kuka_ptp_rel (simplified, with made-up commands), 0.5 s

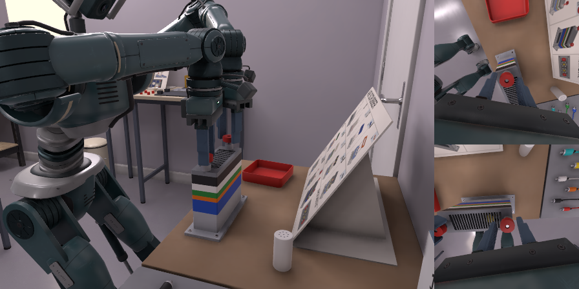R joints 105 51 -95 112 -78 93 59, 417 -208 173, 0 0 -100, 2 -100 0, 42. L joints 122 -3 -117 80 -51 72 118, 436 -66 174, 0 0 -100, 76 -65 0, 40. Torso joints 353. Base. Camera 572 -824 393, -20 93 -30, 98 21 -1

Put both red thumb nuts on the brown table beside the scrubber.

R: PTP_REL {A1 2.58, A2 -0.27, A3 -3.32, A4 0.01, A5 0.98, A6 -1.70, A7 59.65}
R: GRIP(39.5)
L: PTP_REL {A1 -5.86, A2 2.37, A3 7.49, A4 0.05, A5 -8.78, A6 5.24, A7 -56.09}
L: GRIP(40.2)
